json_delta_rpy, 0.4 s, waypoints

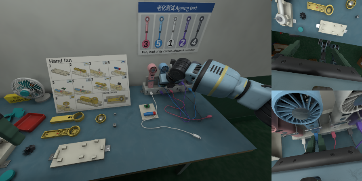R 721 -234 95, 59 3 -80, 4 -100 0, 11. L 356 300 236, 0 0 -100, 0 -100 0, 110. Base. Camera 221 -9 455, 79 -8 -61, -10 -99 0

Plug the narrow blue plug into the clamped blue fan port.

{"right": {"position": {"x": 11.2, "y": 0.6, "z": -0.9}, "rotation": {"roll": 0.0, "pitch": -0.2, "yaw": 0.0}, "grip": 0.00}, "left": {"position": {"x": 0.6, "y": 0.0, "z": -0.2}}, "base": {"forward": 0.1, "left": 0.0, "turn_left": 0.0}}
